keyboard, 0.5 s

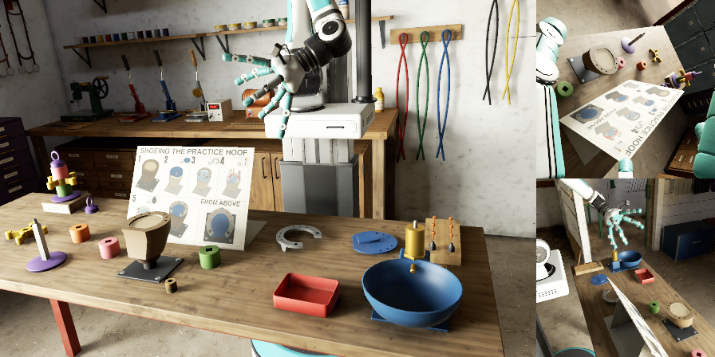R -59 164 1069, -87 50 -6, -1 10 100, 158, tips 0 -90 147, 112 -36 129, 53 73 147, -53 73 147, -112 -36 129. Base. Camera 596, -3 33 94, 100 9 0

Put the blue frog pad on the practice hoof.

> d32 f44 w4 k8 e4 l11 x15 thumb 0 12 0 middle -6 -9 0 ring 6 -9 0
